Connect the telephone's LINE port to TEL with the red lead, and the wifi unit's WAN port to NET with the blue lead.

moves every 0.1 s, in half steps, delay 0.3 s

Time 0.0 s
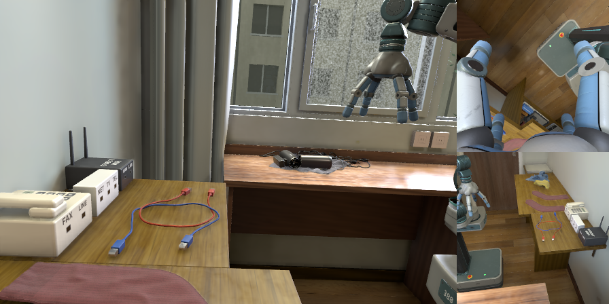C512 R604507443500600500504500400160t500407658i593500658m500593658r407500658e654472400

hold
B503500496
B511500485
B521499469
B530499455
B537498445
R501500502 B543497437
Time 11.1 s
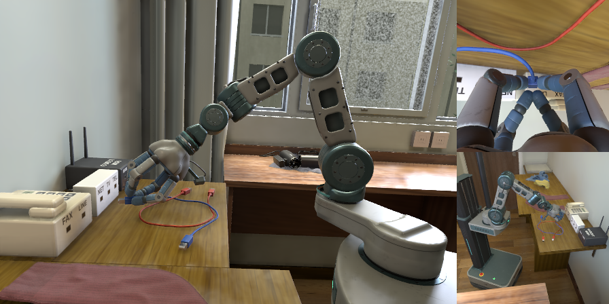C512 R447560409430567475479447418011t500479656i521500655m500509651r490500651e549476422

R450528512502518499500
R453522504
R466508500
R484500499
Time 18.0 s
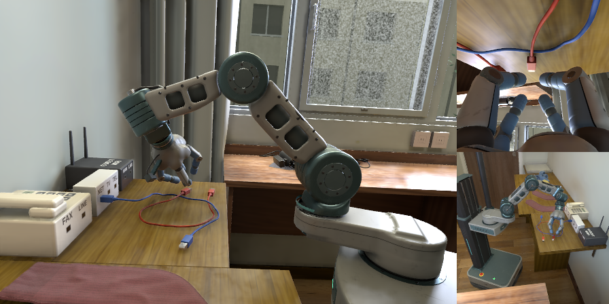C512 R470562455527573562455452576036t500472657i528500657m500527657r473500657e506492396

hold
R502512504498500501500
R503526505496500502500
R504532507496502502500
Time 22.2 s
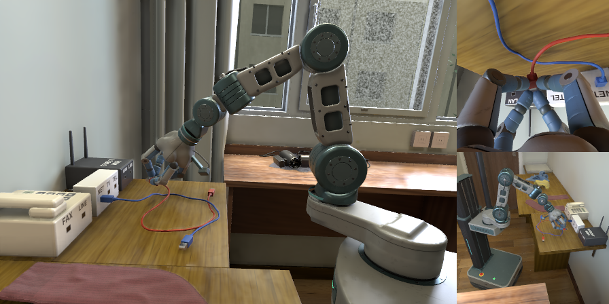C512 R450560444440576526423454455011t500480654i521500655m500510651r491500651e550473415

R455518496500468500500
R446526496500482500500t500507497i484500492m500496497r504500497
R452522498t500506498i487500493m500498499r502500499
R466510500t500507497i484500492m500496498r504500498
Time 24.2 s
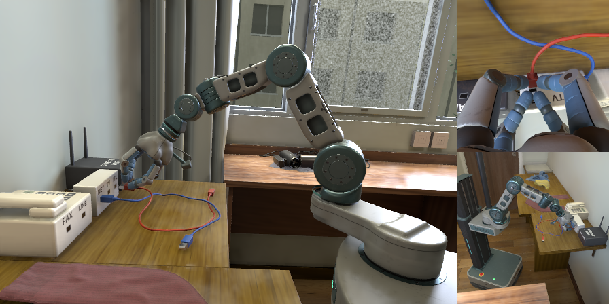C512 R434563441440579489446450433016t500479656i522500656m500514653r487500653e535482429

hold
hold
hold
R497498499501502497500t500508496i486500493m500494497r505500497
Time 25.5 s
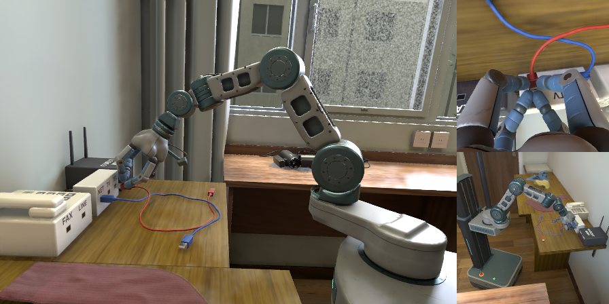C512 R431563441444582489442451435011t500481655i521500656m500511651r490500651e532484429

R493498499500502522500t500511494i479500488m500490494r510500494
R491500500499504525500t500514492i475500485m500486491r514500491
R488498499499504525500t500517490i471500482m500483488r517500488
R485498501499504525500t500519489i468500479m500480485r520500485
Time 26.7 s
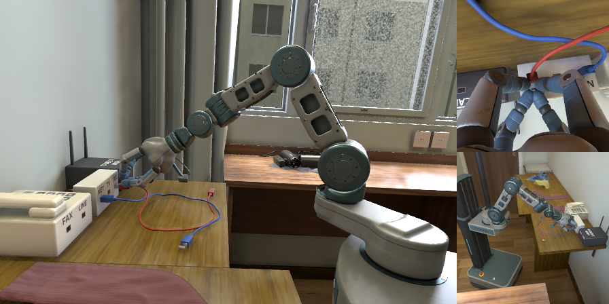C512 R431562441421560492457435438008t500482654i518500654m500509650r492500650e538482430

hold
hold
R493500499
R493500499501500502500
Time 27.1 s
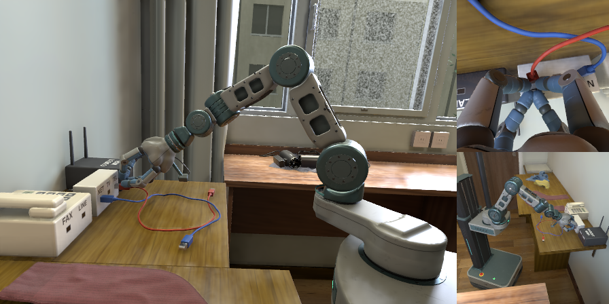C512 R430562441422562491456435438004t500486652i520500656m500509650r492500650e538482430

hold
R488500499
R484500499
R483500498t500514492i463500473
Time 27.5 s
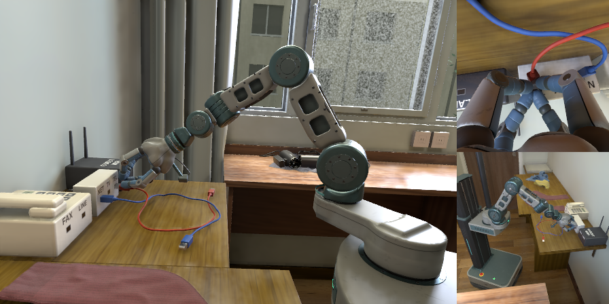C512 R430562441422561491456435438003t500487651i520500656m500509650r492500650e538482430

R483500498
R484498499
R484500499
R486500498t500514491i473500479m500475481r525500481
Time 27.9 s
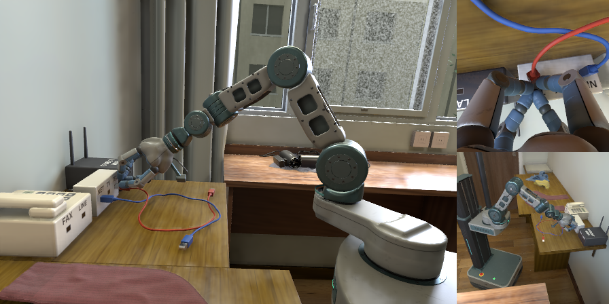C512 R429562441421561491456435438001t500489651i520500656m500509650r492500650e537483430

R483500498i474500480m500475482
R478498498t500492507i507500506m500509507r492500507
hold
R496502500500500500500t500494506i505500505
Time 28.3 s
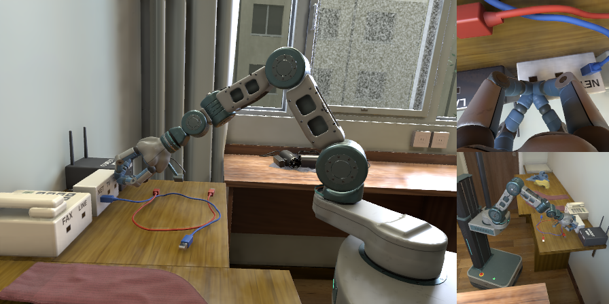C512 R427562441421561491456435438000t500490651i510500651m500509650r492500650e535483430

Rt500500501m500507506
Rt500505498i493500497m500501502r500500501
Rt500516491i476500486m500485491r516500490
Rt500524484i464500473m500473479r529500478
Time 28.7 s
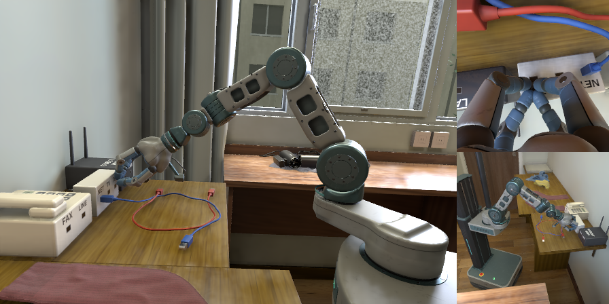C512 R428562441422562492456435438009t500482657i516500657m500511653r490500653e536483430

Rt500522485i467500473m500472478r530500476
R492502497t500510493i482500486m500485489r516500488
R496502497t500493501i504500499m500506501r494500501
R500504496t500484504i518500504m500518506r481500505
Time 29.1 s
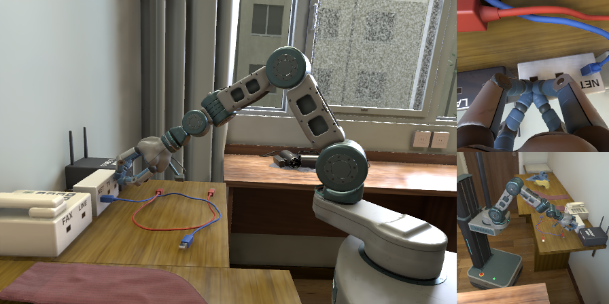C512 R428562441422562491456435438001t500489654i509500654m500509652r492500653e536483430

R506504495t500485504i518500504m500518506r481500505
R513504495i513500503m500518506r482500505
R516506496m500516505r485500505
R517508493m500512504r489500504
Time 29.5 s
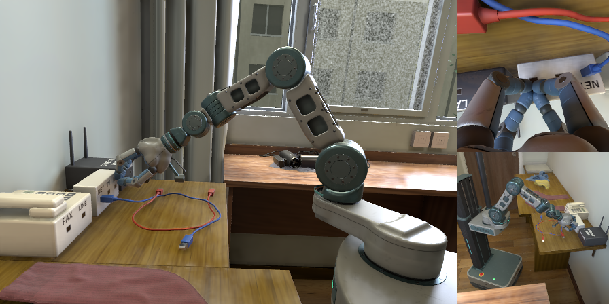C512 R428563441422562491456435438010t500483655i514500654m500512652r488500652e536483430

R517506493t500505500i496500500m500501502r500500502
R512504498m500496500r505500500
R507502501t500505500i496500500m500494499r507500499
R504502498t500505500i496500500m500494499r507500499
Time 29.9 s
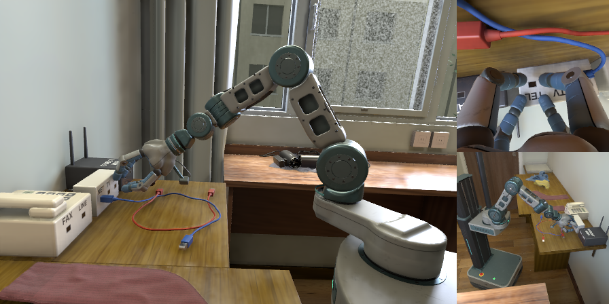C512 R431564440421561491456435438037t500473658i527500657m500530658r470500658e538482430

Rt500505500i496500500m500494499r506500499
Rt500506500i495500500m500495500r506500500
Rt500506500i495500500m500495500r505500500
Rt500506500i495500500m500495500r505500500
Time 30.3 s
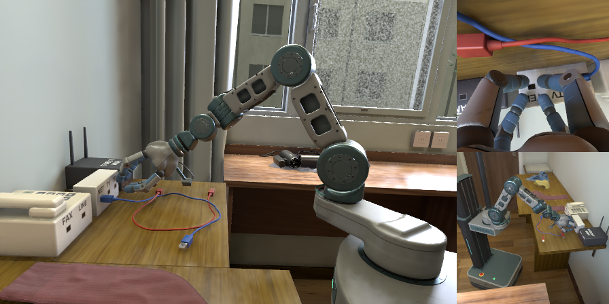C512 R433565440422561491456435438027t500479658i522500657m500525658r476500658e539482430

Rt500506500i495500500m500495500r506500500
Rt500506500i495500500m500495500r505500500
Rt500506500i495500500m500495500r505500500
Ri495500500m500495500r506500500
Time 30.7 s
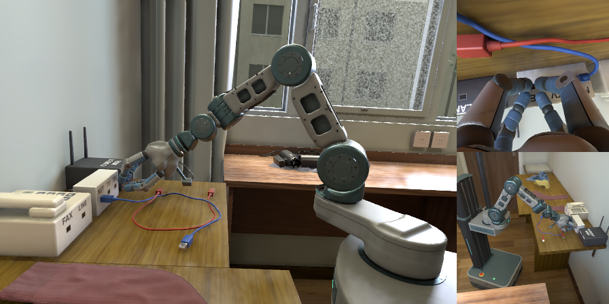C512 R433565440422561491456435438013t500487658i517500657m500519657r482500658e539482430

Ri494500499m500495500r506500499
R497498499i493500499m500495500r508500499
R493498499m500494499
R488498499t500504498i495500498m500497499r505500498
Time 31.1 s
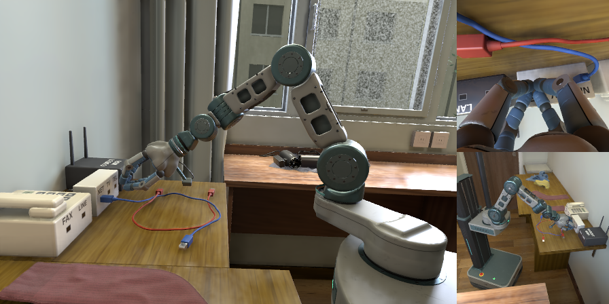C512 R433565440422561491456435438003t500491659i513500658m500513658r487500659e539482430

R486500498t500506497i492500496m500494497r509500496
R486498498
R487498500i492500496m500494497r509500496
R488498502t500506496r508500495
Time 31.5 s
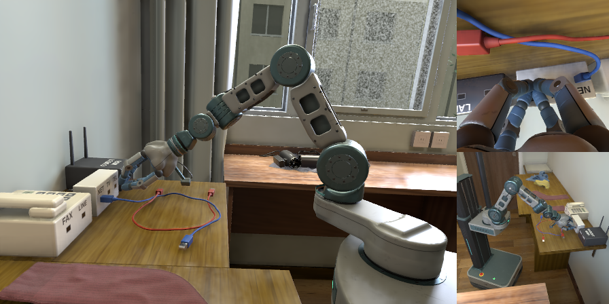C512 R432564440422561491456435438001t500491660i512500660m500511659r488500660e538482430

R487498500
R482498500i492500496m500494497
R479496499t500505497
R475496499r506500497
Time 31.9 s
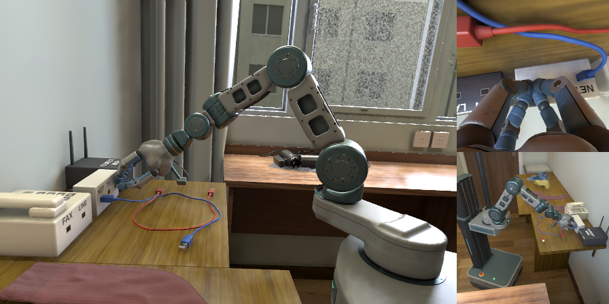C512 R430564439422562491456435438001t500491659i512500659m500511658r489500659e536483430

R474496498
R472496499i493500496m500496498r505500498
Rt500504498r504500498
hold
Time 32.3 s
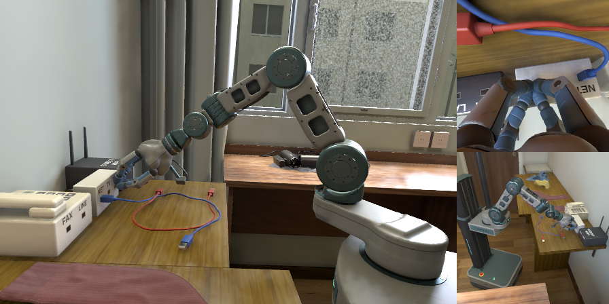C512 R429564440422563491455435438000t500491658i512500659m500510657r490500658e535483430

Rt500504497m500497498
Rt500503497i493500496r503500498
R496502500500500500500t500502498i494500497m500498499r502500499
R492498497501500502500t500494500i502500498m500506500r494500500
R489496497500500504500t500482501i514500499m500517501r483500501
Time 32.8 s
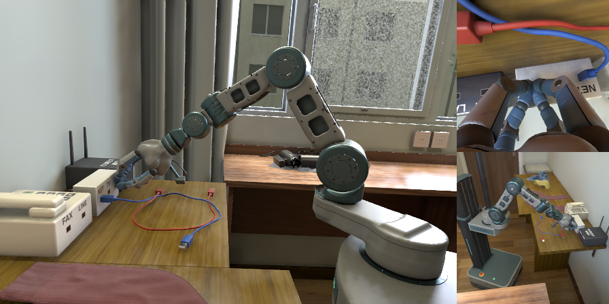C512 R429564440423563491455436438000t500491658i512500659m500510657r490500657e535483430

R496494497t500480500i519500499m500522501r477500501
R506492499t500483500m500523503r475500503
R513494500m500522504r477500504
R518494500502500499500t500494500i506500500m500520503r480500503
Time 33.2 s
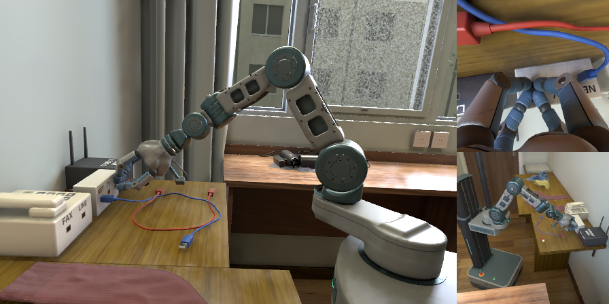C512 R429564439422562491455435439015t500479658i519500657m500513654r487500654e535483430

R530482500502498495500t500497500m500516502r485500502
R543466500500502491500t500499500i502500500r493500501
R546454506501514488500m500498500r504500500
R538454508502528490500t500501500m500493500r507500500
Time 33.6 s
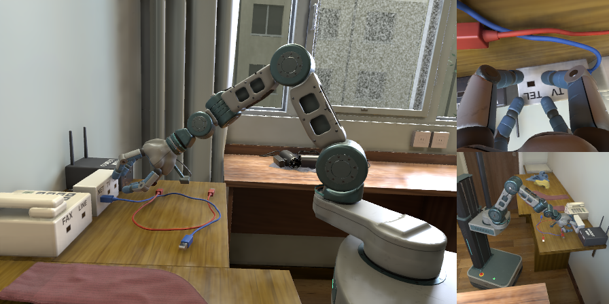C512 R432563440422562492455436438051t500466658i532500657m500536657r462500658e538481429

R524474508503538494500m500492500r507500500
R517494511505546497500t500501500
R513506511506550499500m500497500r503500500
R511506512504552500500
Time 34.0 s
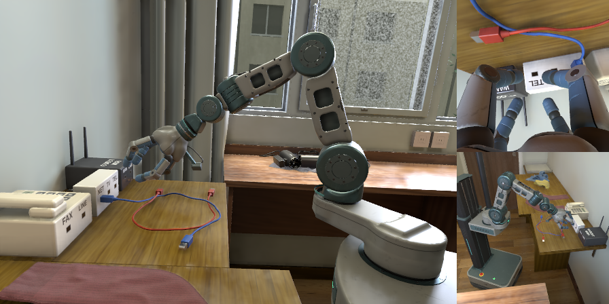C512 R441554441426567502443439445052t500466658i533500657m500537658r463500658e549476424

R509506513506550499500t500501500i499500500
R509506513505550497500
R509506513505552497500
R508506512505552497500
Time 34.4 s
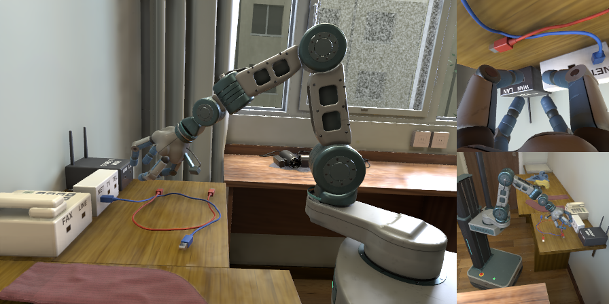C512 R444555445432567530427441466047t500467658i533500657m500533658r467500658e549473414

R508506512507550496500
R507506514507552496500
R507506514505552497500
R507506514504550495500
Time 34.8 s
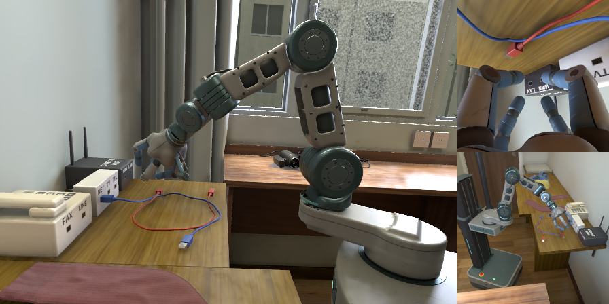C512 R447556448449567553418443493046t500467658i532500657m500533658r467500658e540474405

R508506516504550495500
R508510516504548495500
R507516517503544496500
R506520515503534496500
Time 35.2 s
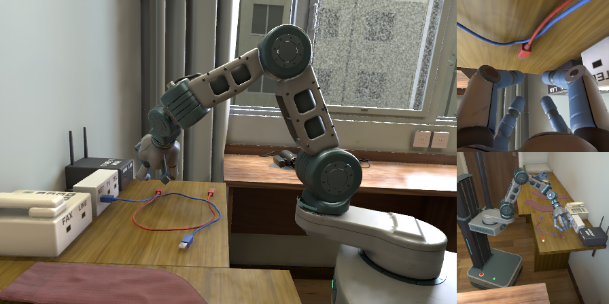C512 R449557452474567570419446521046t500467658i532500657m500533658r467500658e525479396

R506524515502522499500
R504522512502510499500
R501512506502504499500
hold
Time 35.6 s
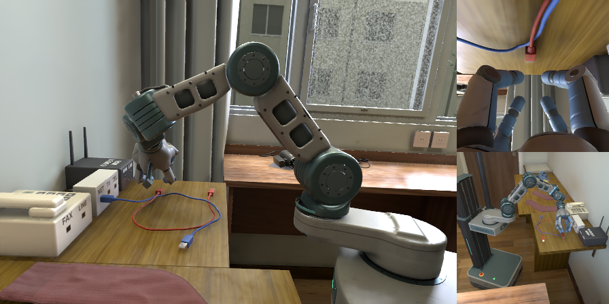C512 R451561455497566575427447543046t500467658i532500657m500533658r467500658e510488392

R500500500500500500500
hold
hold
hold
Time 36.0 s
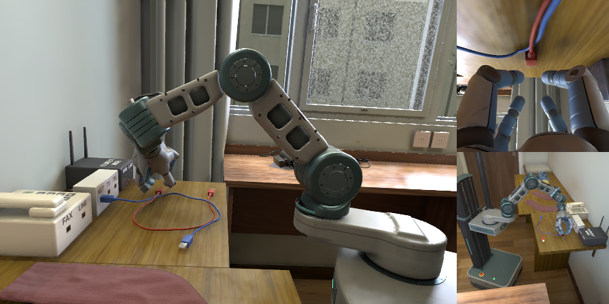C512 R451563457499565576428447545046t500467658i532500657m500533658r467500658e507491392

R501504506498500501500
R501512515494502501500
R503524523491502500500
R501532520489502501500
R503526496
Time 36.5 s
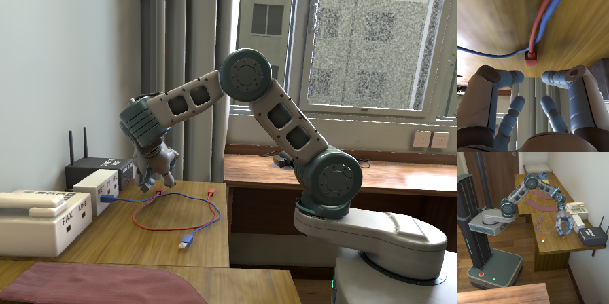C512 R451563457499566575428447545046t500467658i532500657m500533658r467500658e507491393

R500514470496500500500
R498504452
R498502452
R499502464t500499500i501500500
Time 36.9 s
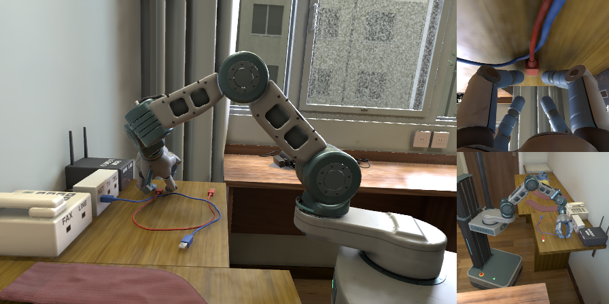C512 R452569460500570571430450550046t500467658i532500657m500533658r467500658e507491396

R501502475
Rt500498500
hold
R500500500i502500501
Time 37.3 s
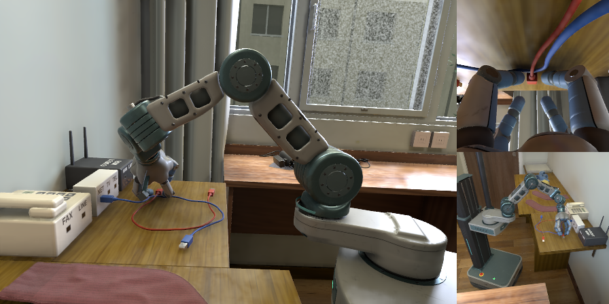C512 R452570451500571571429450550045t500469657i532500657m500533658r467500658e507491391

Rt500497501
Ri503500501
hold
hold
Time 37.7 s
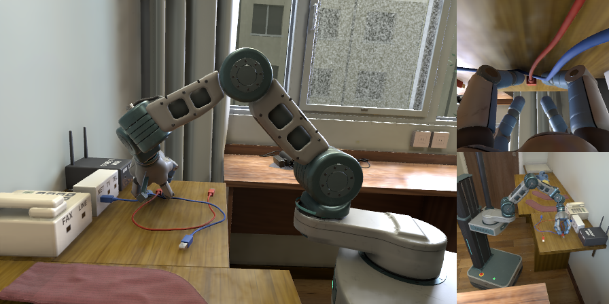C512 R452570449500571570429450550046t500468657i531500657m500533658r467500658e507491390

hold
hold
R502504508500496500500t500503501i497500501m500495500r505500500
R503504514498492501500t500504500i496500500
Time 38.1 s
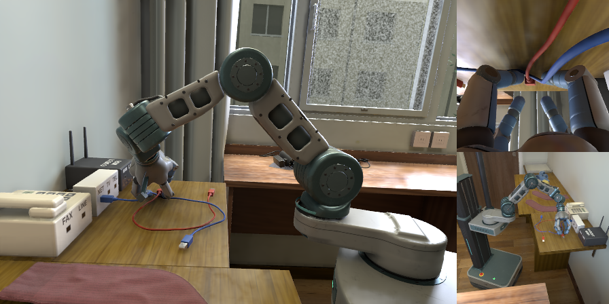C512 R452569449500571570429450550046t500468657i532500657m500533658r467500658e507491390

R505506518498492501500t500501500i499500500m500498499r503500499
R505506513497494499500t500507497i489500495m500488495r513500495
R501506506t500513495i480500492m500479491r521500491
R500506504500498500500t500516493i475500488m500475488r525500488
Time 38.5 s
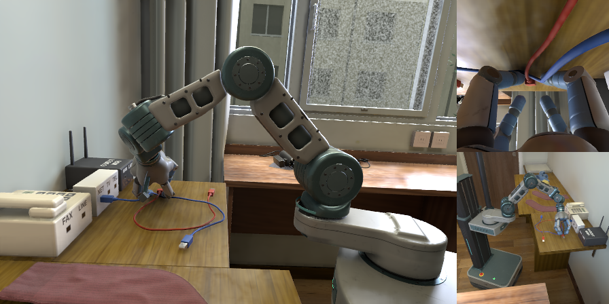C512 R452570450498571570428450548040t500470658i530500658m500530658r470500658e508490392

R499504503t500510496i485500493m500486493r514500493
R500504500t500504499i495500498m500500501r500500501
R500504500t500503500i498500501m500505504r495500504
R500504500i498500500m500504503r496500503
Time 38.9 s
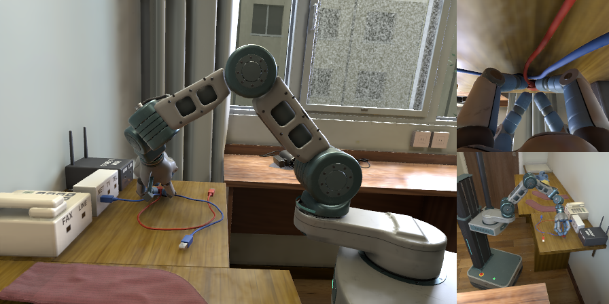C512 R452571452496572569426451547015t500478655i517500653m500512650r488500650e509489393

Rt500505498i493500497m500499500r501500500
Rt500507498i488500495m500494498r506500498
Rt500509496i486500493m500492496r508500496
Rt500510495i484500492m500491495r509500495
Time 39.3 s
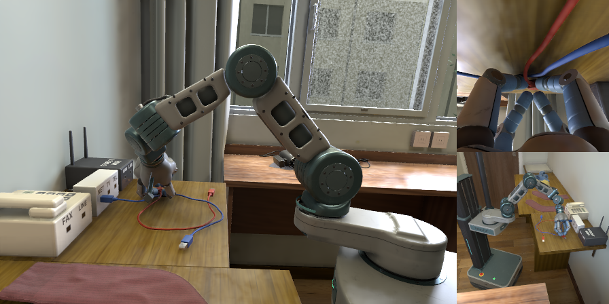C512 R452571452496572569426451546016t500479655i519500655m500514652r486500653e509489393

R498504501t500512494i482500490m500489494r510500494
Rt500513494i481500490m500489494r511500494
hold
hold
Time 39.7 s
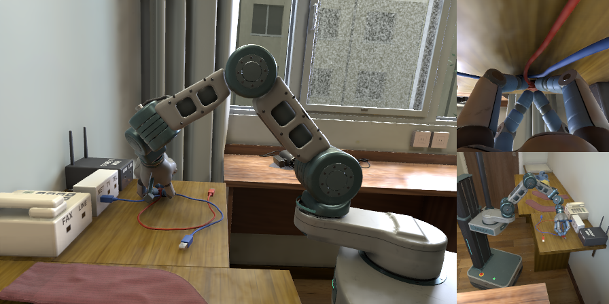C512 R453571452496572569426451546012t500480655i518500655m500511651r490500651e509489393

R498500501t500511495i484500491m500492495r508500495
R498498501t500503499i495500497m500503501r497500501
R500496500t500494502i507500502m500515505r485500505
R500494500t500491502i511500503m500519506r481500506
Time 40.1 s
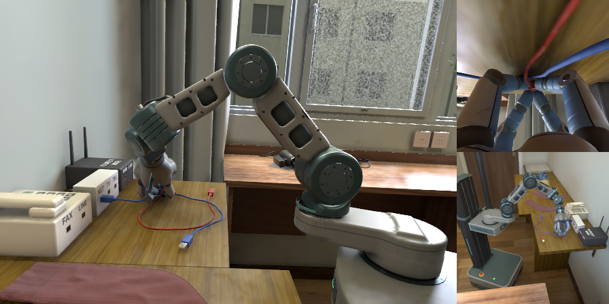C512 R453572452496572569426451546011t500480655i517500654m500510651r491500651e509489393

R500486500500496500500t500491502i512500503
R499478503500490500500t500492502
R498476510500480500500t500497501i503500501
R497478513501474502500t500501500
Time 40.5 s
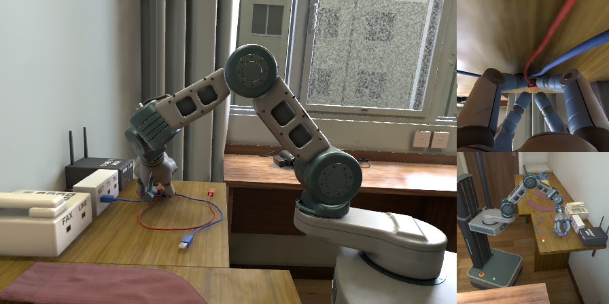C512 R452571452496572569426451546026t500476656i523500656m500521655r480500655e509489393

R499486512500476500500i499500500
R499492507500484500500
R499498503500492500500
hold
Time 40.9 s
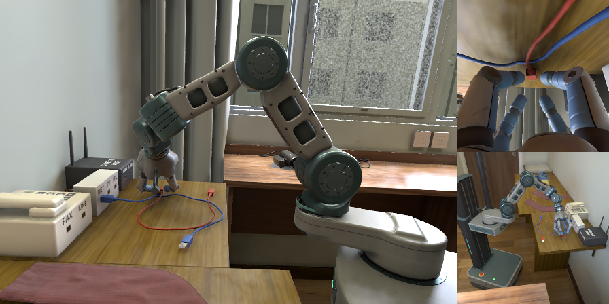C512 R452566453487572568421451536041t500469658i530500658m500529657r471500658e516484396

R499500498
hold
hold
hold
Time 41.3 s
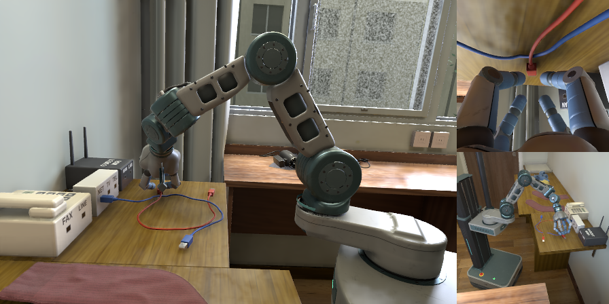C512 R451565454481572567418451530040t500471658i530500658m500529657r471500658e519482397

R501508502500498500500t500503499i496500499m500497499r504500499
R502516504498494501500t500506498i491500497m500492497r508500497
R503522505t500502499i496500499m500497499r503500499
R502520504500496500500t500499501i501500501m500501501r498500501
R500516500i504500501
R500512500i503500501
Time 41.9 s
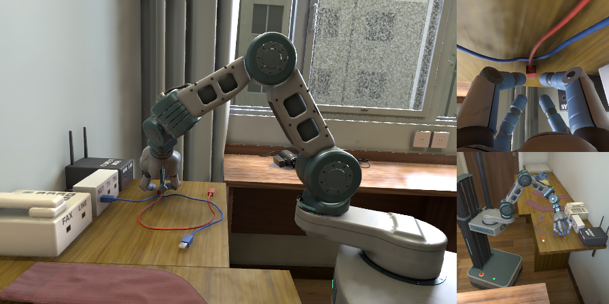C512 R451567454480572567418451529034t500473657i526500657m500527656r474500657e519482398

R500508500
R500508500t500505500i495500500m500495500r506500500
R499510503t500503500i497500499m500496499r504500499
R499508503t500508497i488500495m500486494r514500494
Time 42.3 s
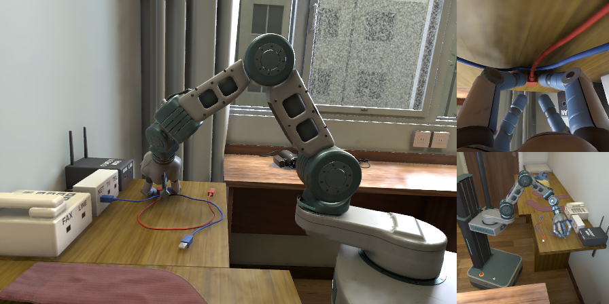C512 R452570455479572566417451527034t500474657i527500657m500527657r473500657e518483398

Rt500512494i481500490m500479489r521500489
R499506503t500513493i478500488m500479488r521500488
Rt500513493i478500489m500486492r515500492
Rt500513494m500491495r509500495
